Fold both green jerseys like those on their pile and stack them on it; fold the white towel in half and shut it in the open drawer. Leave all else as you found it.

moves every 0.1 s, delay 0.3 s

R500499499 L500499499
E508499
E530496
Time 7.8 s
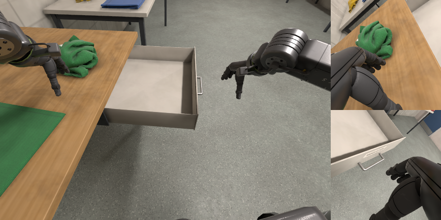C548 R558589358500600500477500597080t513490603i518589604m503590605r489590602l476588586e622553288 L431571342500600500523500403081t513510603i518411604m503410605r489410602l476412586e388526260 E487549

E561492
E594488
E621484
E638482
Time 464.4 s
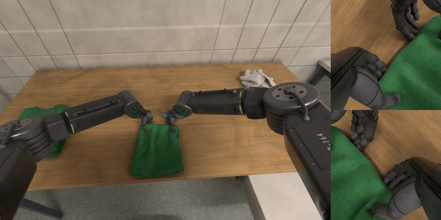C548 R508651361493595469472527592043t513512604i518568605m503568605r489569602l477570592e572566313 L482651361506595470469473409043t513487604i517432605m503432605r490431602l477430592e420584302 E500548

R501499496498500500500t501516498i500493499m500497499r500495500 L500499497t500489499i500505500m500502500r500505500
R501500496t502526494i500487498m500494499r500495500l500496500 L500500497499500501500t501480496i500510499m500504499r500504500
R501500497498500499500t503528491i499484497m500491498r500496500l500496500 L499500496498500501500t502472491i500515497m500508498r500503500l500503500
R501500497t501518494i500489498m500492499r500495500l500495500 Lt502478493i499513497m500508499r500504500l500504500
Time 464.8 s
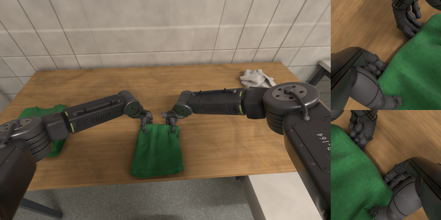C548 R508651361493595468472529592038t513514604i518565605m503566605r489565602l477566592e572566313 L482651361506594468469471409039t513486604i518434605m503434605r490436602l477434592e420584302 E500548

R500500497t500506498i500495499r500495500l500495500 L499500497t501491498i500507499r500505500l500506500
R501500497499500500500t500498501i500498499m500499500r500497500l500497500 L499500497499500501500t500502502i500502500r500506500l500506500
R501500497498500500500t499490504i500501501m500501501r500499500l500501500 L499500497498500501500t499504502i500502500r500505500l500505500
R501500497t498485504i500504501r500502500 L500500497t499506502i500501500r500502500l500501500
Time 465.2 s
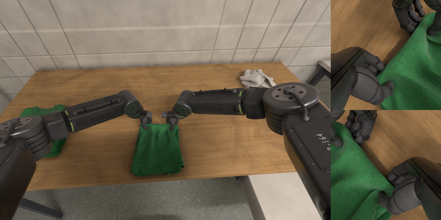C548 R509651360494594466472531591007t514536599i518555604m503558604r490559602l477561592e572567313 L482651360505594466469469410007t514463599i517446604m503441604r490440602l477438592e420583302 E500548

R501500496499500499500t498487504i500503501m500500501r500501500l500501500 L500500497t499510503i500499501m500500501r500499500l500499500
R501500496499500499500t499492502l500499500 L500500496499500501500t499512503i500497501r500497500l500497500
Rt500499501i500499501m500498501r500497500l500497500 L499500496498500501500t499508502i500499501r500499500l500499500
R501499497498500500500t501505499i500499500m500499500r500495500l500495500 Lt500500501r500504500l500504500
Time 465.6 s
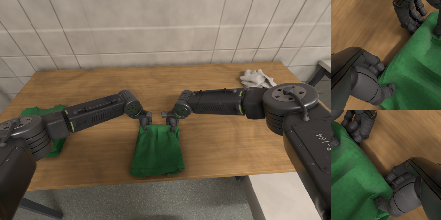C548 R509651359494593464472533590021t513524604i518557605m503558605r489559602l477561592e572567313 L481651359504593464469467411012t513469602i518446604m503443604r490445602l477443592e420583302 E500548

R501500497498500500500t502516496i500493499m500497499r500495500 L499500497t501490498i500505499m500501500
R501500497t503526490i499487496m500494497r500496500l500496500 L500500497499500500500t502480494i500510497m500504499
R501500497499500499500t503527488i499485495m500492497 L499500497498500500500t503472488i499515495m500508498r500503500l500502500
R501500496499500499500t502521490i499487495r500497500l500498500 L499500497498500501500t503476488i499514495m500508497l500502500
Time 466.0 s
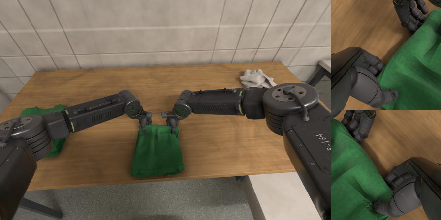C548 R509651358495593463473535590017t513527603i518556605m503556605r489555602l477556592e572567313 L481651358503593463470465411017t513474604i518445605m503443605r490446602l477445592e420583302 E500548

R501500497498500499500m501494498l500498500 L499500497r500502500
R501500497t503520490m501494499r500497500l500498500 L500500497499500501500t503479489i500515495m501506498r500502500l500502500
R501500497498500500500t503520489i500486495m501493498l500498500 L500500497r500502500l500502500
Ri500485495l500498500 L500500497498500500500t503478488i499516494r500502500
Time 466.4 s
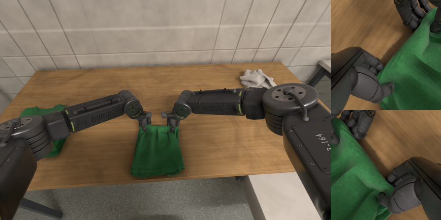C548 R509651358496592461473536589004t513536601i517552604m503553604r489552603l477554592e572567313 L481651358503592461470464412004t514464602i517448604m503447604r490448602l477447592e421583302 E500548

R501500498499500500500t503521489m500492498r500498499l500498500 Li499517494m500507498r500503500l500502500
R500500498499500499500 L500500499498500501500
R500500499498500499500i500484494m500492497r500497499
Rt503522488i500483494m500491497l500499500 L500499499498500501500t502477487m500507497l500501500
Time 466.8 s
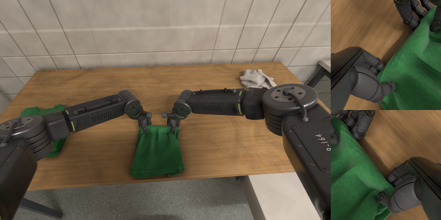C548 R510651357496591459473538588004t513537601i517553605m504553604r489551603l477551592e572567313 L481652357503591459470462413004t514464602i517448605m504448604r490450602l477449592e421583302 E500548

L500499499t502476487i497517493l500501500
R500499498499500500500r500498500 Lr500502500
Rl500499500 Ll500501500
Rt503523487r500498500 Li500518493
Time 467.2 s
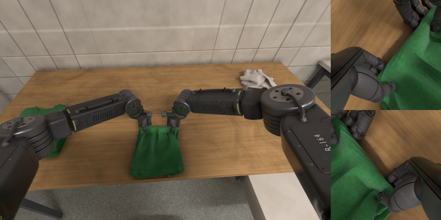C548 R510652357497591458473540588003t513536602i516553605m503552605r489549602l477550592e571568313 L481652357502590457470460413004t515464602i519448605m503448604r490452603l477450592e422583303 E500548

R501500499i500483493
Lm501507498r500501499
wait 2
Lm500507497l500501500
Rl500499500 Lt503476487
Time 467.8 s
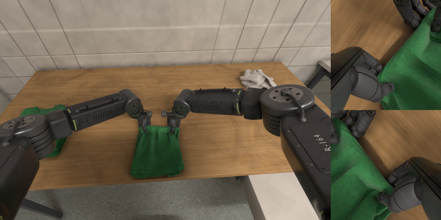C548 R510652357497590457473541587003t513536602i515552605m503552605r489548603l476549592e571568313 L481652357502590457470460414003t513464602i515448605m504449604r489453602l477452592e422583303 E500548

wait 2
R500496498501500500500 L499496498
R501492498e501493501 L499492498501500500500
R501487497502499500500e502488502 L499487498502499500500
R501482497503499500500e507486500 L498483497503499500500
R502479496504499500500e509486500 L498479496504499500500
R502476495505499500500e511483499 L499477495504500500500
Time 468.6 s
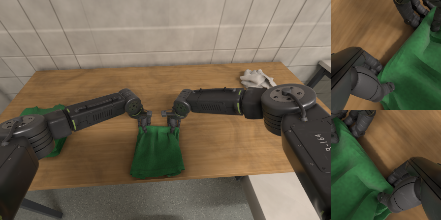C548 R510650357497591458473540588003t513536602i515552605m503552605r489548603l476548592e571566314 L481650357502591458470460413003t513464602i515448605m503449604r489453602l477452592e421582303 E500548

R502475494505499500500 L499476494505500500500
R501475494505499500500 L499475494505500500500
R501475493505499500500 L499475493505500500500
R501476492505499500500 L499475492505500499500
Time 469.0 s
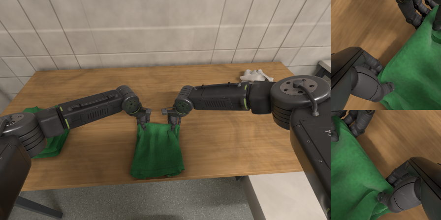C548 R510643356497593463472535589003t513536602i515552605m503552605r489548603l476548592e575560313 L480643356502592462471464411003t513464602i515448605m503449604r489453602l477452592e416579302 E500548

R501476491505499500500 L499475491505500499500
R500475490505499500500 L500475491505500499500
R500475490505500500500e507481497 L500476490505500500500
R500475490505500500500m501491496 L500476490505501500500e489487497
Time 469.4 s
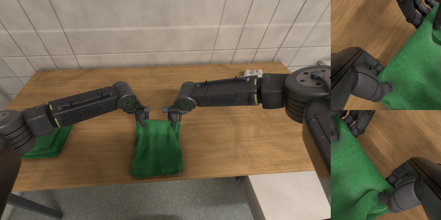C548 R510635354497595469471529591003t513536602i515552605m503552605r489548603l476548592e579554313 L480635354503595468471471409003t513464602i515448605m503449604r489453602l477452592e412576300 E500548

R501476490505500500500 L499476490505501500500i502519493e490488497
R501476490505500500500 L499476490505501500500
R501477489505500500500 L500476489505500500500r500501500
R500476488505500500500 L500476488505500500500t502475486m500508497
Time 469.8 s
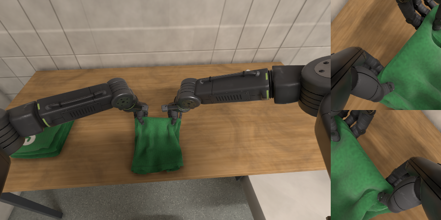C548 R510628352497597474470524592003t513536602i515552605m503552605r489548603l476548592e581549312 L480628352503596474470476408003t513464602i515447605m503449604r489453602l477452592e409573299 E500548

R500476488505499500500 L500476488504500500500
R500476488504499501500 L500476488504501499500
R500476488504500500500 L500476489504501499500
R500477489504500500500 L500476490505500500500r500501500l500501500
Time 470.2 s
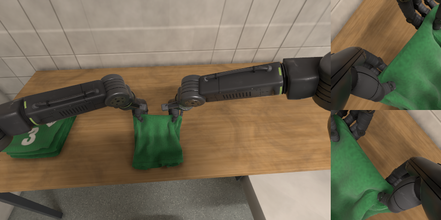C548 R510618348497598481470517594003t513536602i515552605m504552605r489548603l476548592e585542310 L480619348503598481470483406003t516464603i521448606m503449605r489453602l477452592e404569297 E500548

R500477491505500500500 L500476491505500500500e495483499
R500476494505499500500 L500476494505500500500e496479500
R501475497505500500500 L500475496505500500500e497481500
R501474499505500500500 L501475499505500500500e497483500
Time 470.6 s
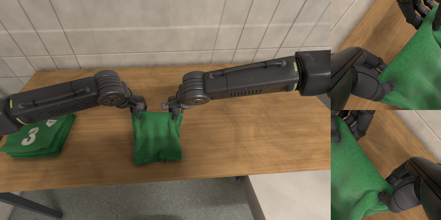C548 R510610345497599486470512595003t513536602i515552605m504552605r489548603l476548592e588538308 L480611345504599486469488406003t516464602i521448606m503449605r489453602l477453592e402565296 E500548

R500474501506500500500 L500474501505500500500m501509496e498483500
R500474503506499500500 L500474503506500500500i495519492e498480500
R500474504506499500500 L500474504506500500500e499481501
R501476506506499500500 L500476505506499500500i497520492e499486500
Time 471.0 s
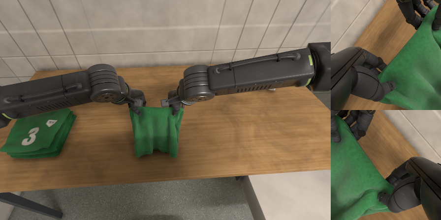C548 R510603344496600492470507595003t513536602i515552605m504552605r489548603l476548592e589535306 L480603344504600492469494405003t516463602i521448606m503449605r489454603l477453592e401560296 E500548

R501478507506500500500 L501478506505499499500e502489501
R501481509505500501500e500491496 L501480508505499499500e502492501
R501483511504500501500e499493498 L501483511504500500500r500501500
R501484514504500500500 L500484514504500500500
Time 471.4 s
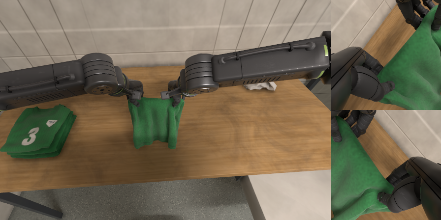C548 R510593346496600500468499595003t513536602i515552605m504552605r489548603l476548592e590530304 L480594346504600500470501405002t516463602i518447606m503450605r489454603l477453592e400553296 E500548

R501486516504500500500 L500486517504500500500
R501487519504500500500 L501487519504500500500
R501489520 L501489520504500500500
R501490520503500500500 L501490520
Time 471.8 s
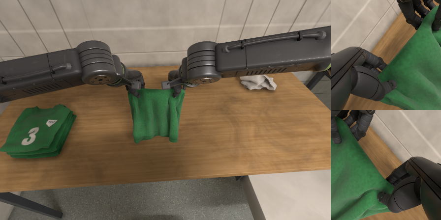C548 R510588351496600505468494595003t513536602i515552605m504552605r489548603l476548592e590528304 L480588351504600505470506405002t518463602i522448606m504450605r489454603l477453592e401551297 E500548

R500493517 L500493517
R500495513502500501500 L500495513502500499500
L500497507t499475486
hold
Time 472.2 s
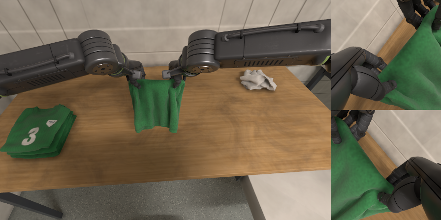C548 R510584358496600508468491594003t513536602i515552605m504552605r489548603l476548592e589528304 L480584358504600508470509405002t518463602i522448606m504450605r489454603l477453592e404550298 E500548

R501499500501500500500
hold
hold
hold
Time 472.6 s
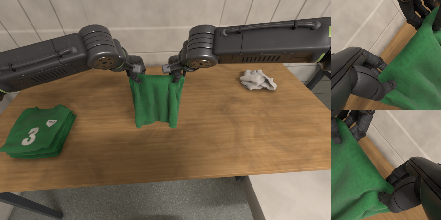C548 R510583361495599509468490594003t513536602i515552605m504552605r489548603l476548592e588528304 L480583361505599509470510405002t518463602i522448606m504450605r489454603l477453592e404550299 E500548

hold
hold
hold
hold
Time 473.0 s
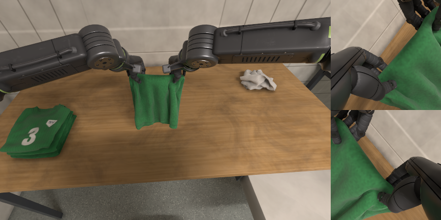C548 R510583361495599510468489594003t513536602i515552605m504552605r489548603l476548592e588528304 L480584361505599509470511405002t518463602i522448606m504450605r489454603l477453592e404550299 E500548

hold
hold
hold
hold
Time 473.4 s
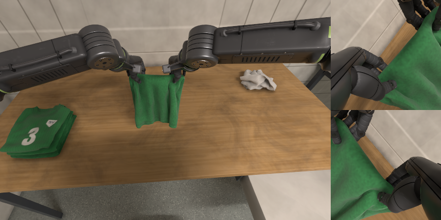C548 R510583361495599510468489594003t513536602i515552605m504552605r489548603l476548592e588528304 L480584361505599510470511405002t518463602i522448606m504450605r489454603l477453592e404550299 E500548

hold
hold
hold
hold
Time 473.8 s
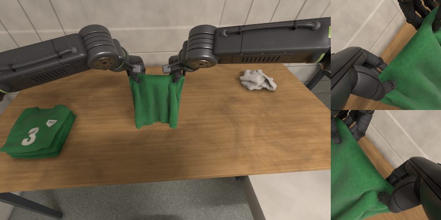C548 R510583361495599510468489594003t513536602i515552605m504552605r489548603l476548592e588528304 L480584361505599510470511405002t518463602i522448606m504450605r489454603l477453592e404550299 E500548

R500496498e498495500 L501496499
R500489498e498488500 L501489499e502489501
R500480499e498480500 L500480498e502481501
R500472499e499475500 L500471498e501475501
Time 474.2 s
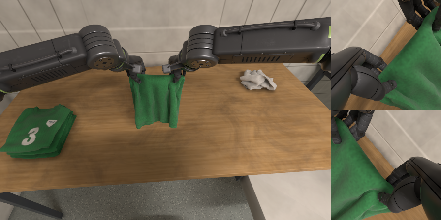C548 R510583361495599510468489594003t513536602i515552605m504552605r489548603l476548592e588528304 L480584361505599509470511405002t518463602i522448606m504450605r489454603l477453592e404550299 E500548

R501467499e499473500 L500467498e502472501
R501469498e500474500 L500470499e502473501
R501472499e499475501 L500473499e502474501
R500474499e499475501 L500474499e502475501
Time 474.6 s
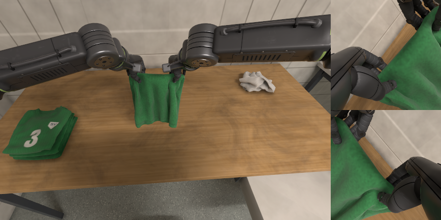C548 R510583361495599510468489594003t513536602i515552605m504552605r489548603l476548592e588527304 L480583361505599510470511405002t518463602i522448606m504450605r489454603l477453592e404549299 E500548

R500474499e499475501 L500474499e502475501
R500476498e499476501 L500476498e501476501
R501482498e499480502 L501482498e501479501
L501490498
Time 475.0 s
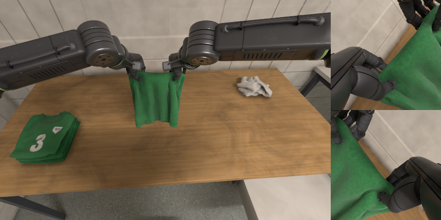C548 R510582361495599510468489594003t513536602i515552605m504552605r489548603l476548592e588526304 L480582361505599509470510405002t518463602i522448606m504450605r489454603l477453592e404548299 E500548

R501496499
hold
hold
L500498499
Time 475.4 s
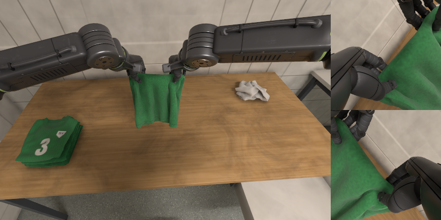C548 R510583361495599510468489594003t513536602i515552605m504552605r489548603l476548592e588528304 L480583361505599509470511405002t518463602i522448606m504450605r489454603l477453592e404550299 E500548

hold
hold
hold
B500501500
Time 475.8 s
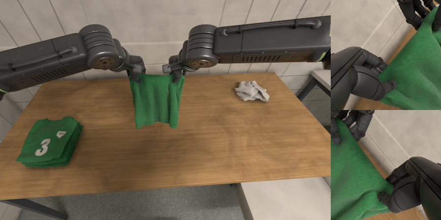C548 R510583361495599510468489594003t513536602i515552605m504552605r489548603l476548592e588527304 L480583361505599509470510405002t518463602i522448606m504450605r489454603l477453592e404550298 E500548

B500506501
B501513502
L497499498500500500500 B501520502
R495499499 B501528503
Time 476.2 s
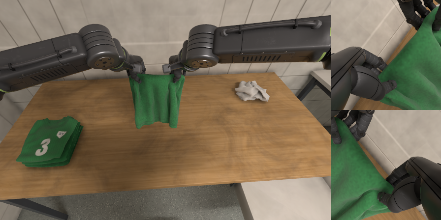C548 R510583361495599510468489594003t513536602i515552605m504552605r489548603l476548592e588527304 L480583361505599510470511405002t518463602i522448606m504450605r489454603l477453592e404550299 E500548

B501535504
B502541505
B502546506
B502552506
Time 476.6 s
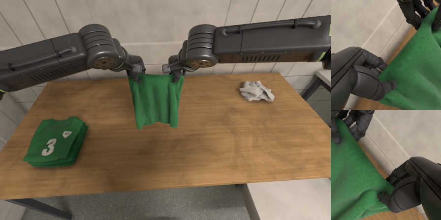C548 R509583361495599510468489594003t513536602i515552605m504552605r489548603l476548592e587527304 L480583361504599509471510405002t518463602i522448606m504450605r489454603l477453592e403550298 E500548

B503556507
L498499499 B503559507
B502562507
B502564508
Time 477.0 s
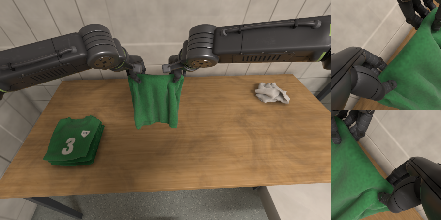C548 R510583361495599510468489594003t513536602i515552605m504552605r489548603l476548592e587527304 L480583361504599509470510405002t518463602i522448606m504450605r489454603l477453592e403550299 E500548

B503565508
B503564508
B503563508
B502562507
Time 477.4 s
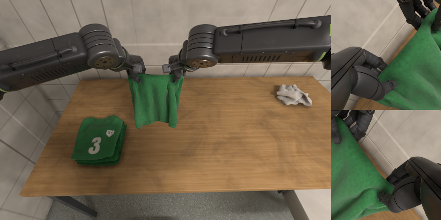C548 R510583361495599510468489594003t513537602i515552605m504552605r489548603l476548592e584527305 L480583361505599509470510405002t518463602i522448606m504450605r489454603l477453592e400549299 E500548

B502559507
B502555507
B502550506
B502545505
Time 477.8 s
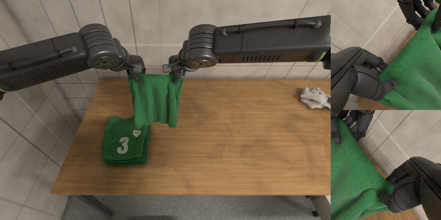C548 R510583361495599510468489594003t513537602i515552605m504552605r489548603l476548592e585527304 L480583361505599509470510405002t518463602i522448606m504450605r489454603l477453592e401549298 E500548

B502540505
B502533504
B501526503
B501519502
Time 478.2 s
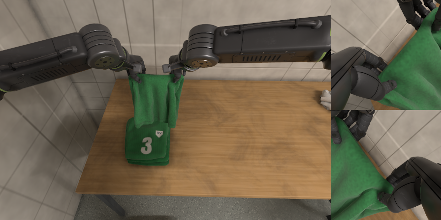C548 R510583361495599510468489594003t513537602i515552605m504552605r489548603l476548592e587527304 L481583361505599509470510405002t518463602i522448606m504450605r489454603l477453592e403549299 E500548

B501512501
hold
hold
hold
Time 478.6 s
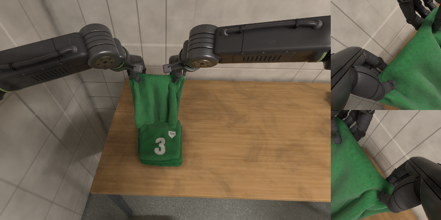C548 R511583361496599510468489594003t513537602i515552605m504552605r489548603l476548592e590527304 L481583361505599509470510405002t518463602i522448606m504450605r489454603l477453592e406549299 E500548

hold
hold
hold
hold
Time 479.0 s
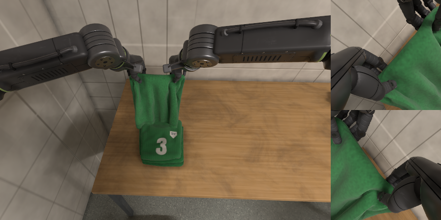C548 R510583361495599510468489594003t513537602i515552605m504552605r489548603l476548592e588527304 L480583361505599509470510405002t518463602i522448606m504450605r489454603l477453592e404550299 E500548

E502506
E505519
E508530
E508528
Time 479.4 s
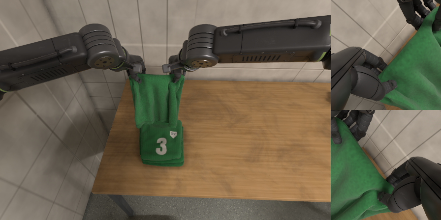C548 R510583361495599510468489594003t513537602i515552605m504552605r489548603l476548592e588527304 L480583361505599509470510405002t518463602i522448606m504450605r489454603l477453592e405549299 E500548

hold
hold
hold
hold
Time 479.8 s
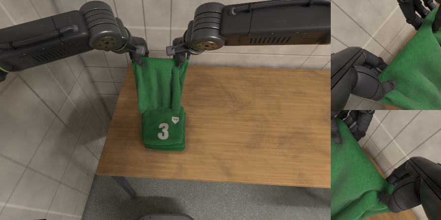C553 R513582362495599510471489595003t513537602i515552605m504552605r489548603l476548592e590526303 L484582363505599509468510406002t518463602i522448606m504450605r489454603l477453592e406548303 E502553

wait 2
R501500502 L501499502
R501500506 L502500506
R502501511500501499500 L503501511501501501500
R503501515 L503502515501501502500
